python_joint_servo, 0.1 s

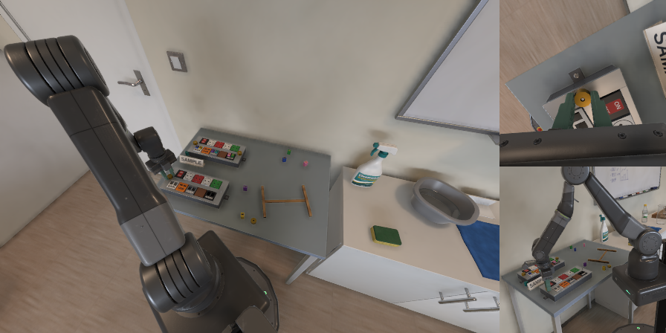R joints 9 50 92 0 38 165, 523 -138 56, 0 0 -100, 11 -99 0, 22. Torso joints 480. Base. Head -43 50. Camera -112 -53 737, 47 -44 -76, -69 -73 0
arm.servo_j([0.155, 0.871, 1.610, 0.001, 0.661, 2.876])
arm.gripper.move(0.022)
torso.move(0.480)
base.move(0.000, 0.000, 0.000)
head.move(-0.757, 0.869)

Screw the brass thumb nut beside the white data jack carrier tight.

arm.servo_j([0.154, 0.870, 1.610, 0.001, 0.663, 2.894])
arm.gripper.move(0.037)
